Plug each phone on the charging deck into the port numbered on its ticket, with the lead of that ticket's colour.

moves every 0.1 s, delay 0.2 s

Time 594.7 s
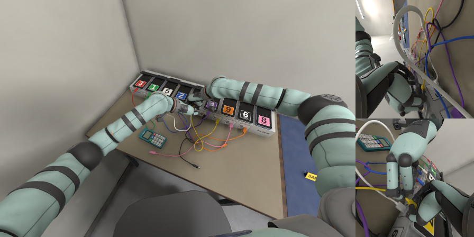C555 R523628357503600505411500545003t515526591i515546593m506537553e597565301 L518622349530569565407505538016t515480590i514441591m506463559e432596281 E491546

Lt499501500
hold
Rt501511495i502488492 Lt500497500i500502501
Rt501504499i501496498 L499496498t500498499i500501500
Rt500499500i500501500 L499492497t500493498i500505498m500500499
R499498498t500498500 L499488497t500499500i500501500m500500501
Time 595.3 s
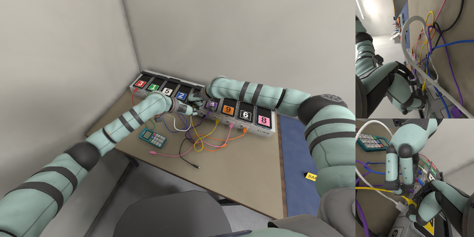C555 R523628357503600505411500545003t515526591i516546593m506537553e597565301 L517621348531569565408505538018t514482591i514440591m506463562e430596280 E491546

Rt500498500i499502500 L499484497t500496499i500505499m500500499
Rt500497500i499503500 L499480496t500502501i500500501m500500501
Rt500495499i499507499m500500501 L499477495t500499500i500503500
R499497499t500494500i499511499m500499505 L497478493t501494498i501507498m500500498
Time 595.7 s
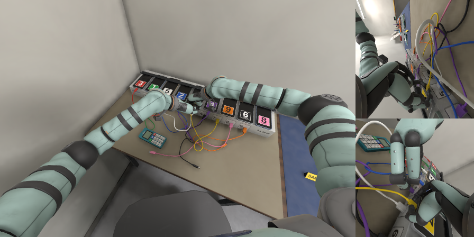C555 R523628357503600505411500545006t514524591i516547593m506537553e597565301 L517617347530569565408505538012t514477590i514443591m506463562e429594281 E491546

R499494499t500497500i499509499m500499506 L495479490t500500501i500499501m499500500
R499490497t500501500m500499506 L490481483t500502501
R497487493i500501499m500500505 L485484475
R494483487 L478489468499499500500m500500501
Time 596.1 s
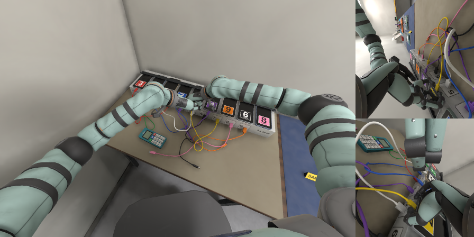C555 R523627357503600505411500545016t514518591i514557592m506536557e597565301 L516608345530569565407505538006t514474589i515448590m505463561e426591283 E491546

R492480481 L474493464498496501500e472509483
R490481476 L474496466496490501500
R490483475 L476499470494484502500
R492487480 L479501475491478502500
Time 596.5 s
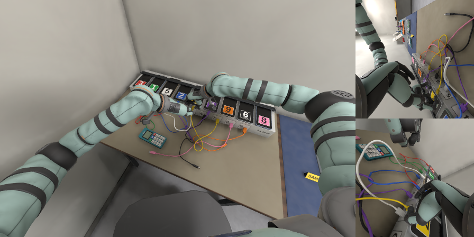C555 R521620352503600505411500545014t514520591i514558591m506536562e600561300 L507603332528570565406505535012t514478591i514443592m505463562e415593278 E491546

R495492486m500500501 L481503480488472502500e500510490
R497495492 L481504484487469501500e506512492
L481504485487468499500
R500499499 L481504484487468498500
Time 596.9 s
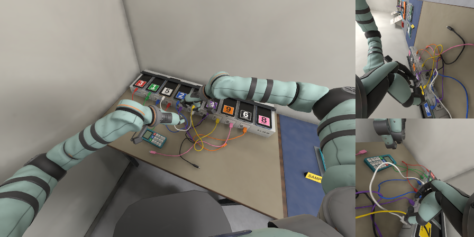C555 R517615344503600505411500545014t514521591i514558591m506536562e601558300 L497604321506579561400505503012t514478591i514443592m505463562e410597272 E491546

L481504484488468497500
L480504485488468495500
L479504485489468494500e512516488
L480504485490468493500
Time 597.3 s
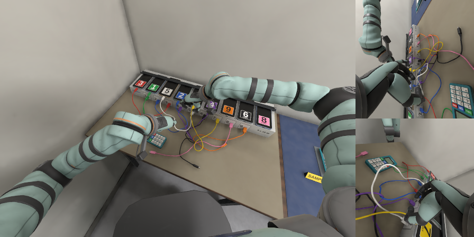C555 R517615344503600505411500545014t514521591i514558591m506536563e601558300 L488606314483589542411504455012t514478591i514443592m505463562e413602269 E491546

L479505485490468492500
L479506485491470491500
L480507485493471491500
L483510487495476492500
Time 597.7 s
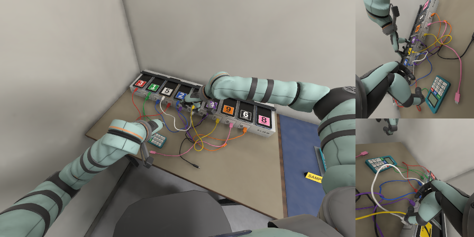C555 R517615344503600505411500545014t514521591i514558591m506536563e601558300 L479609308480596517442503418012t514478591i514443592m505463562e417609262 E491546

L487514490497482494500
L492518493498489497500
L496521496499494499500
L498521498
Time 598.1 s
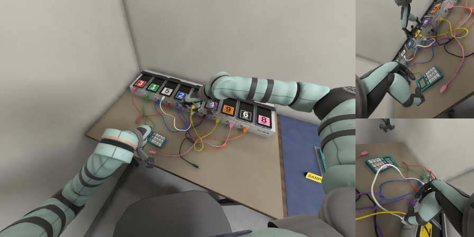C555 R517615344503600505411500545014t514521591i514558591m506536563e601558300 L472613302489599504475501403012t514478591i514443592m505463562e420616251 E491546

L499519499
L500513499
L500507499
L500503499
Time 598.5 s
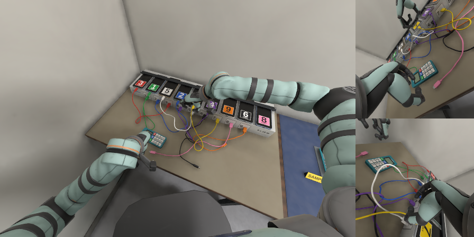C555 R517615344503600505411500545014t514521591i514558591m506536563e601558300 L471623302489599502480500402012t514478591i514443592m505463562e414616247 E491546

hold
hold
hold
L501503499t500498499i500502499
L502508499t501494498i501505498m500500498
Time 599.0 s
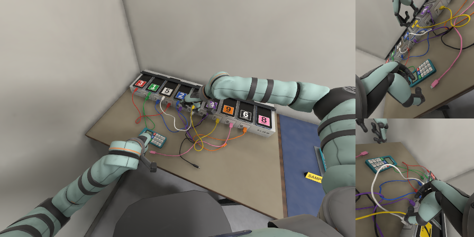C555 R517615344503600505411500545014t514521591i514558591m506536563e601558300 L471625302489599502480500402012t514478591i514443592m505463562e413616246 E491546

L504514499t500498499i500502499m501500500
L506519500500501499500t501494498i501505498m500500498
L506522500t500502501i500498501m500500501e493496500
L505522500e495497501
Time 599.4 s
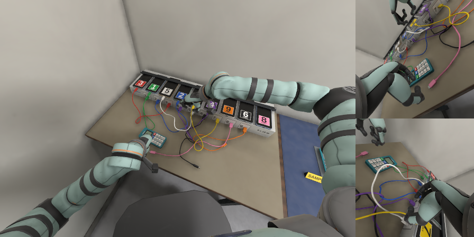C555 R517615344503600505411500545014t514521591i514558591m506536563e601558300 L472629302489599502480500402007t515475590i515446590m505463561e412616246 E491546

Re498497501 L504518500e497498500
L503514499
L502512499
L500510499
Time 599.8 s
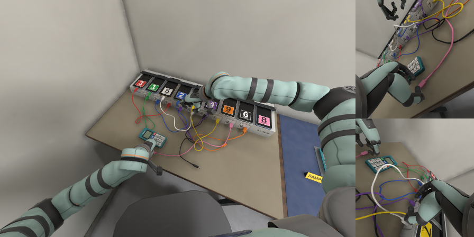C555 R517615344503600505411500545014t514521591i514558591m506536563e601557300 L474639302490599502479500402009t515476590i515444591m505464562e410615245 E491546

L499506499i499500500
L500505500i499499501
Li499498501
L500502500
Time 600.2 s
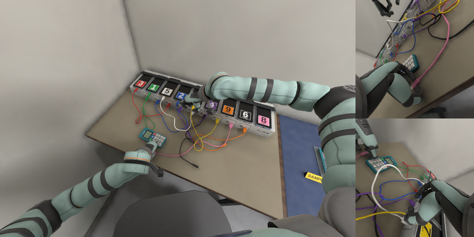C554 R517615344503600505411500545014t514521591i514558591m506536563e601557301 L475644302490599503479501402009t515476590i515446591m505463562e409615245 E491546

hold
Li499496502
Lt500497500i500501501
Lt500495500i500503501
Li500504501
Li500504501
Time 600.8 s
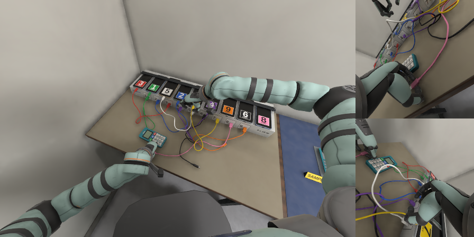C554 R517615344503600505411500545014t514521591i514558591m506536563e601557301 L475644302490599503479501402009t514476590i515446591m505463562e409615245 E491546

Lt500498500i500504501
Lt500502500i500501500
Lt500499499i500503499m500500499
Lt501496497i501505497m500500497
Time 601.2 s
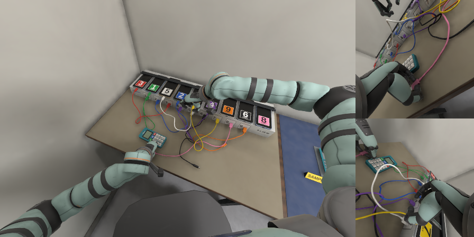C555 R517615344503600505411500545014t514521591i514558591m506536563e601557300 L475644303490599503479501402003t515472591i515450591m505463562e409615244 E491546

Lt501494497i501506497
L500500499t501493497i501507497m500500497
L500498499i501507498m500500497
L500494498
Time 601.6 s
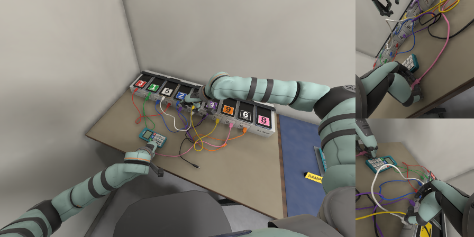C555 R517615344503600505411500545014t514521591i514558591m506536563e601557300 L475644302490599503479501402002t515472589i515451590m505463560e409615244 E491546

L501489498t500495498i501506498m500500497
L503482498t500497499i500503499
L507477496t500498499m500500497
L513474493m500499498e520506507
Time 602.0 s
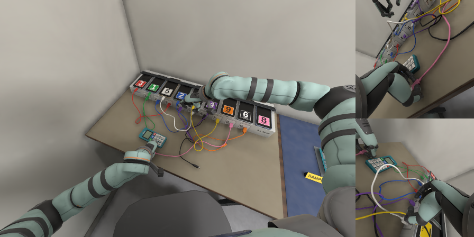C555 R517615344503600505411500545014t514521591i514558591m506536563e601557300 L475642302490599502479500402002t515472590i515451591m505463557e410616244 E491546

L518473491e527508507
L521476490t501496499e533509504
L522481490e534508501
L518487492
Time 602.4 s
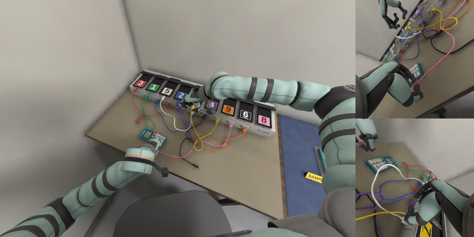C555 R517615344503600505411500545014t514521591i514558591m506536563e601557300 L480632299490599502479500402003t515472590i515451591m505463554e418618246 E491546

L512492494
L505496496
L501498498
hold
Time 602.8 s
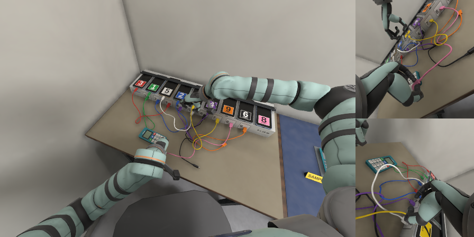C555 R517615344503600505411500545014t514521591i514558591m506536563e601557300 L488626296490599502479500402003t515472590i515451592m505462554e430621246 E491546

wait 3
L499499499
hold
L499499499
hold
hold
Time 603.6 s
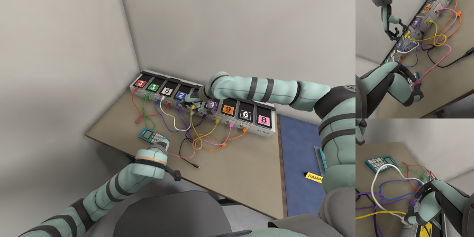C555 R517615344503600505411500545014t514521591i514558591m506536563e601557300 L488626296490599502479500402003t515472590i515451592m505462554e431621245 E491546

B499498497
B496491487
Lt500497499i501504498m500500501 B492482472
B487474458
B482466447
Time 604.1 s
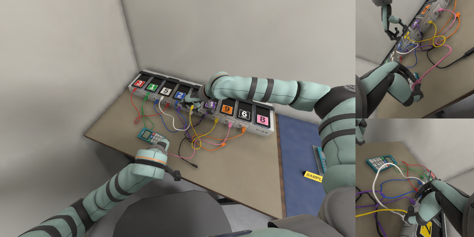C555 R518615343503600505411501545014t514521591i514558591m506536563e603557300 L489626296490600502479500402003t515472590i515451592m505462554e432621245 E491546

L504498498500500501500 B479460438
B477457432
B476455429
B476455428
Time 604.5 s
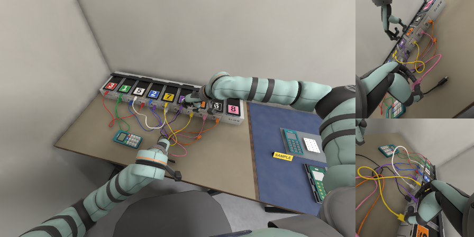C555 R518615343503600505411500545014t514521591i514558591m506536563e602557299 L489626295490599502479500402003t515472590i516451592m505462555e431621245 E491546

B477457431
B480461437
B483466447
B487473459
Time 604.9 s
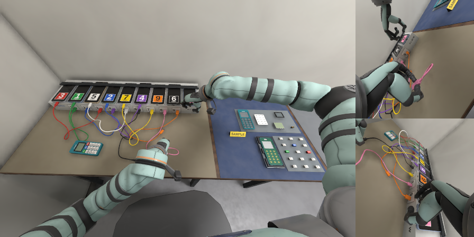C555 R517615343503600505411500545014t514521591i514558591m506536563e601557300 L488626296489599502479500402003t515472590i516451592m505462555e430621245 E491546

B491482472
B496492486
hold
hold
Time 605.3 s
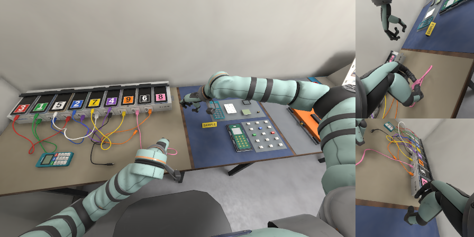C555 R516615344502600505411500545014t514521591i514558591m506536563e599557301 L487626296489599502479500402003t515472590i516451592m505462555e428621246 E491546

hold
hold
hold
hold
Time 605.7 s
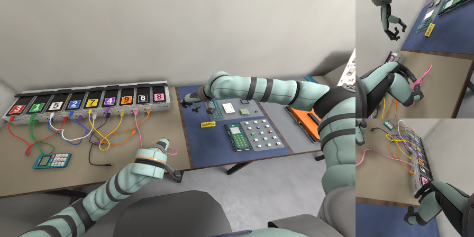C555 R517615344503600505411501545014t514521591i514558591m506536563e602557300 L488626296490599502479500402003t515472590i516451592m505462555e431621245 E491546

hold
hold
R504495497503498499500t500497500i500503501 L503497502500504500500
R511491495506495498500 L508496506500509500500
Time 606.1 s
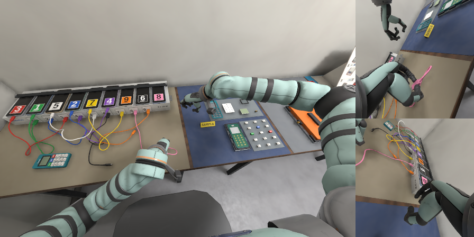C555 R517615344503600505411500545014t514521591i514558591m506536563e601557300 L488626296490599502479500402003t515472590i516451592m505462555e431621245 E491546

R519486493511492497500 L515494511500516500500
R526481490515489496500 L521492516500523499500
R534476488519485495500 L526491520500529499500t500496499i501505498
R536474487522483496500 L529490523500533499500t500495498i501506497m500500499
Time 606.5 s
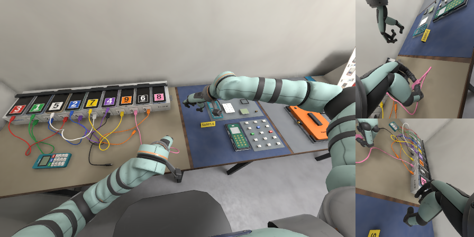C555 R522612342505599515408499538017t514518591i514560592m506536563e606554297 L492625299490599503466500406003t515472590i516451592m505462555e430619251 E491546

R528478487521484497500 L528489525500534499500t500494498
R515484488518486498500 L524489527500533499500i501507496m500500498
R496491490514488499500 L513492530500529499500t501493497
R479498491511491500500 L501494533500525498500t501492496i501508495
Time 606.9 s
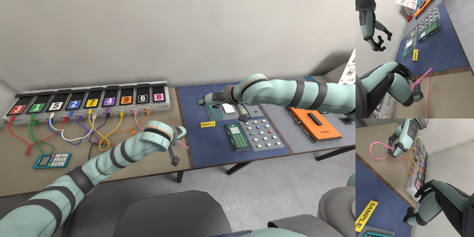C555 R536602338503589545401496515018t514518591i514561592m506536563e619546282 L504621309492599507427499432003t515472591i516452592m505462554e427607269 E491546

R466503492508493501500 L487496537500521498500
R458506493507495501500 L477498539501517498500t501492497
R455508493507495501500 L472499539501514498500
R455508492506495501500 L471500537501512499500
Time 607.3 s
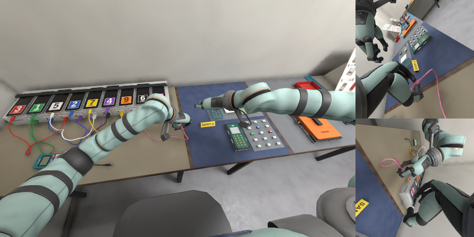C555 R529600335496580560400495500018t514518591i514561592m506536563e619550283 L506619324496600509407499464003t515472591i515452592m505462553e425597279 E491546

R456508493506495500500 L473501534501509499500
R458509495506496500500 L476503530501507499500
R462510500505496501500 L480505525500505500500
R467512506504497501500 L483506521
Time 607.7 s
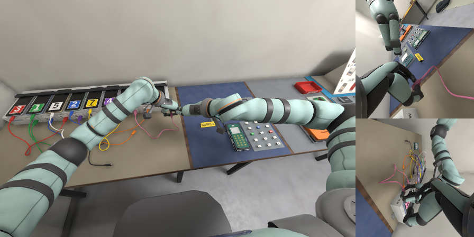C555 R509604333491574567400495492018t514518591i514561592m506536563e607565293 L495620341500600510402502482003t515472591i515452592m505462553e423591282 E491546

R474515513 L486506516
R480517519501499500500 L489505513
R484515520 L492503509t500493497i501507496
R487513517 L495501505t500496498i501504497
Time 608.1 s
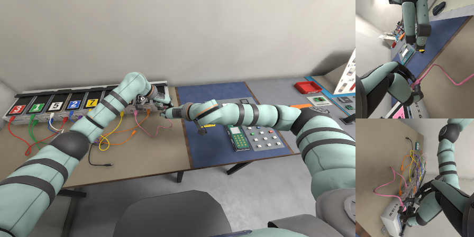C555 R495611336488570571401495487018t514518591i514561592m506536563e595575299 L487623351501600509401502487003t515472591i515452592m505462553e425588285 E491546

R492509512 L498500501t500497499i501504498
R495505508 L499499499501500500500m500500501
R498501504
Lm500500502
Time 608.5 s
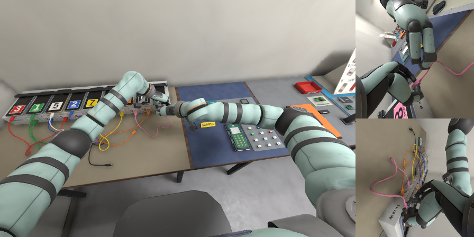C555 R489617344487569571401495487018t514518591i514561592m506536563e588578301 L485625354500600509401502487003t515472591i515452591m505462553e426587286 E491546

R500499499
hold
hold
hold
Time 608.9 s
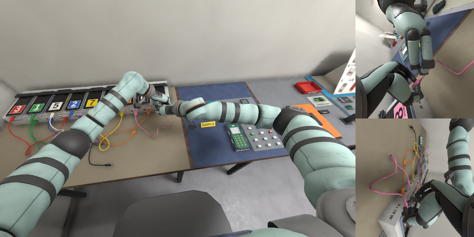C555 R488618345487569571401495487018t514518591i514561592m506536563e587578302 L485625354500599510401502487003t515472591i516452591m505463554e426587286 E491546

hold
L500497499
R500498499
L500498498
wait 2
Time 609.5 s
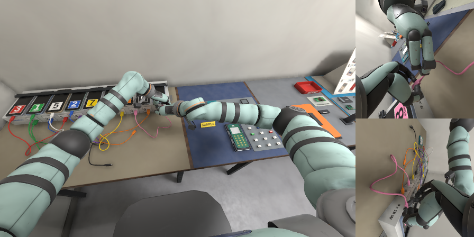C555 R488618345487569571401495487018t514518591i514561592m506536563e587578302 L485625354500599510401502487003t515472591i516452592m505462555e426587286 E491546

L496501503500501498500
L492503506500501497500
R499499500 L491504507500501496500
R498500501 L491504508500501496500
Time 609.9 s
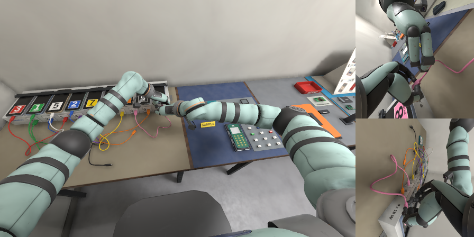C555 R488618345487569571401495487018t514518591i514561592m506536563e587578302 L484626355502599510401504487003t515472591i516452592m505462555e426587286 E491546

R497500502 L494503506
R496501502 L497501504
R495502503 L499500503
R495502504 L500499501500501500500
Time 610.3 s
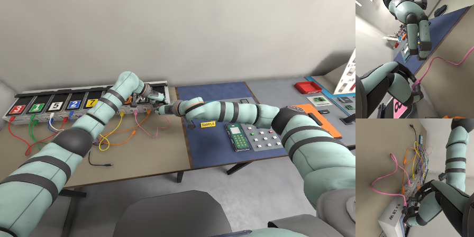C555 R487618346487569571401495487018t514518591i514561592m506536563e586579302 L481628358507599509401508488003t515472591i516452591m505462555e428586286 E491546

R495501505 L500499500500506500500
R495502505 L500499500500509500500t500496498
R496502504 L499499501500495501500t500495498i501505497m500500499
R497501504 L499498500500481501500
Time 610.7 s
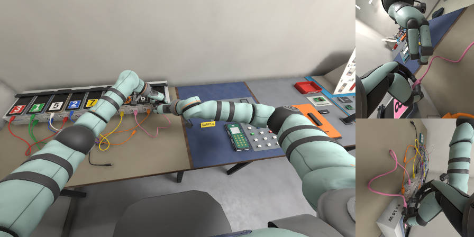C555 R485620349487569571401495487018t514518591i514561592m506536563e584579303 L481628360507599509400508494003t515473591i516452591m505462555e430585288 E491546

R497500502 L498498499500494500500
R497500501 L499498500500513499500t500494498i501506497m500500499
Lt500493497
R500499500 L500498500500500500500t500492497i501507496
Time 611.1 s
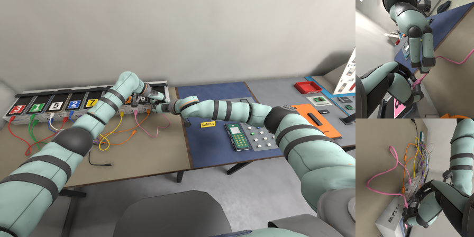C555 R484621351487569571401495487018t514518591i514561592m506536563e582579304 L481628360506599509401507487003t516472591i516452591m505462554e428586287 E491546

L499499499500496501500t499492496
L499499499m500500499
hold
hold
